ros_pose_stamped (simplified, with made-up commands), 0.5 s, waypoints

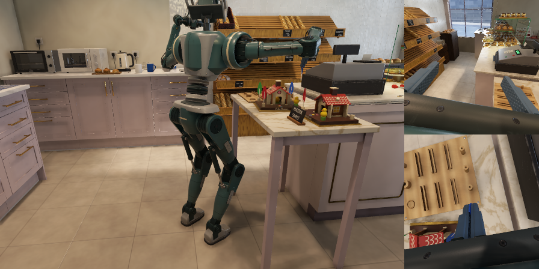R 564 -302 1092, 29 37 -88, 80 -60 1, 1. L 363 352 1353, 91 -39 -12, -41 -88 -24, 110. Base. Camera -1009 -1085 1226, 64 69 -34, 73 -68 -1
right_pose: {position: {x: 0.5645, y: -0.3018, z: 1.0923}, orientation: {x: -0.866, y: -0.437, z: -0.218, w: 0.106}}
right_gripper: {position: 0.0013}
left_pose: {position: {x: 0.3633, y: 0.3518, z: 1.3532}, orientation: {x: 0.709, y: -0.239, z: 0.661, w: 0.053}}
left_gripper: {position: 0.1100}
base: {forward: 0.0000, left: 0.0000, turn_left: 0.000}

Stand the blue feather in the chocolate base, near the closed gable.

right_pose: {position: {x: 0.4593, y: -0.4607, z: 1.1131}, orientation: {x: -0.866, y: -0.438, z: -0.216, w: 0.108}}
right_gripper: {position: 0.0003}
left_pose: {position: {x: 0.3631, y: 0.3519, z: 1.3531}, orientation: {x: 0.709, y: -0.238, z: 0.661, w: 0.052}}
base: {forward: 0.0000, left: 0.0001, turn_left: 0.000}
